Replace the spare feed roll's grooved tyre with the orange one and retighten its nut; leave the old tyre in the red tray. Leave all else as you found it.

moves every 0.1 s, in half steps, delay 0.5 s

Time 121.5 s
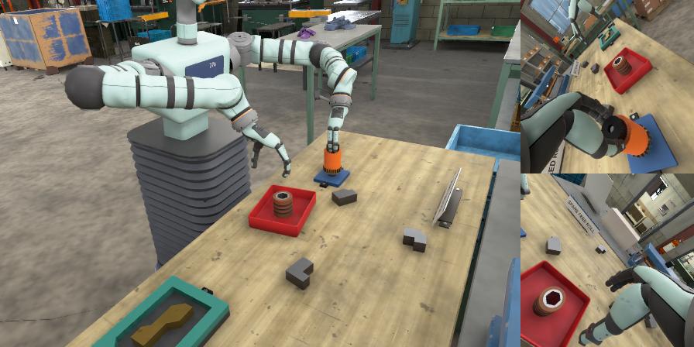C529 R503607447499600500589501454075t513496605i518583606m503582606e411549436 L550622505500600501534499594032t513482605i518437605m503438605e551575598

L496496505501556498500t499501500i500499500
L496496505501524498500t499501500i500498500m500498500
Lt499501500i500498500m500497500
Lt499501500i500497500m500496500
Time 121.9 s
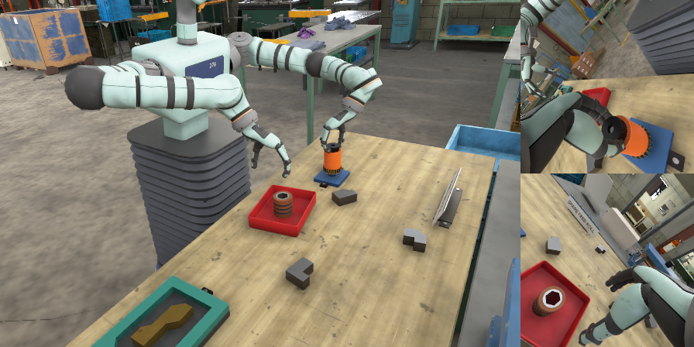C529 R503607446499600500589501454075t513496605i518583606m503582606e411549436 L550622504500600500592500538032t513483605i518437605m503439605e545577578

L498496504501500498500t499506499i500495500m500494500
Li500497500
Lt500504500
L498496506501474498500t500501500
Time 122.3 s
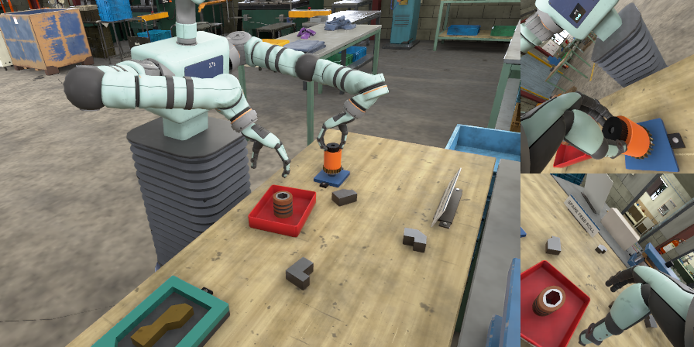C529 R503607446499600500589501454075t513496605i518583606m503582606e411549436 L550622504499600499600501497035t514485605i518436605m503438605e536576563

L498496506500430500500
L499498506500402500500
L501498507498394499500
L499496506497392501500
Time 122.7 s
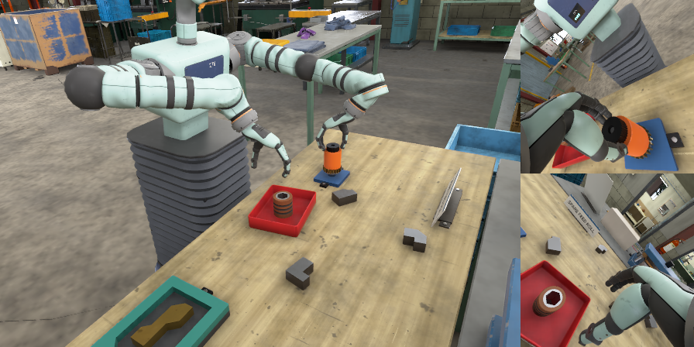C529 R503607446499600500589501454075t513496605i518583606m503582606e411549436 L550622504500600500600500496045t513490604i518431605m503432605e536576563

L498496504497392501500e521514587
L497496501497392501500
L497496501497392501500
L497498503497394501500
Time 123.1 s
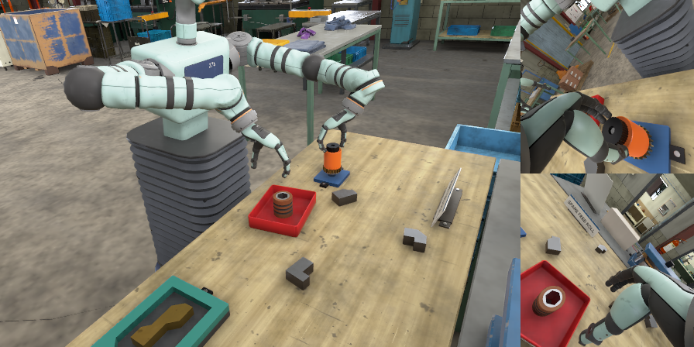C529 R503607446499600500589501454075t513496605i518583606m503582606e411549436 L550622504501600501595499531047t513491604i518431605m503431605e544580578

L497498503500394500500
L499496502500392500500e498488473
L500496500498392499500
L500496500498392499500
